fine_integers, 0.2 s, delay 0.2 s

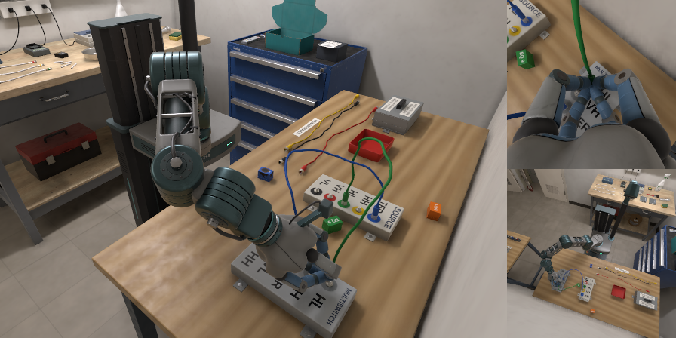R 693 -227 80, 47 47 -75, 11 -87 -48, 1, tips 0 -15 154, 16 0 154, 0 6 157, -9 0 157. Base. Camera 816 -607 583, -49 65 -58, 79 62 2
69251,-22694,8005,-25434,211,-6745,112,0,-1455,15376,1592,0,15381,0,557,15670,-934,0,15731,0,0,0

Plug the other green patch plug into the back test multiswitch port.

69560,-21952,7809,-25439,249,-6773,0,0,694,14027,-1758,0,12931,0,-3339,12173,3063,0,12233,5,0,-1
